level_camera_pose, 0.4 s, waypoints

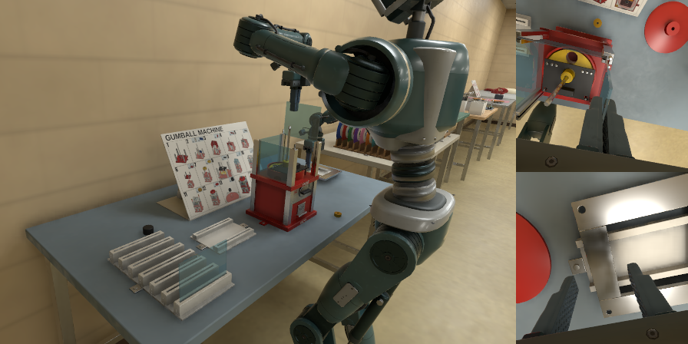R 279 466 1484, 0 100 0, 64 0 77, 56. L 135 165 1160, 1 100 0, 64 0 77, 2. Base. Camera 1255, 2 33 94, 100 -6 0
R570616621500600500564500577056 L534541540501600500564500577002 B500500500

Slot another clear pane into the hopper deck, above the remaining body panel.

L534557540500600500564500577000
